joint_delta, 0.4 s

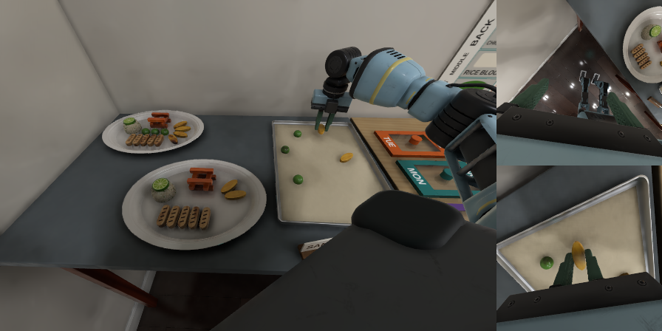R joints 110 67 -77 69 85 -94 47, 531 -566 44, 0 0 -100, -71 -71 0, 23. L joints 150 53 -80 111 125 -115 68, 374 255 310, -1 0 -100, 0 -100 0, 110. Torso joints 398. Base. Head -32 45. Camera 186 -43 424, 60 -37 -71, -53 -85 0

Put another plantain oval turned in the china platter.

R515525509684520466561498 L498501499501499502499500 T501 E501500
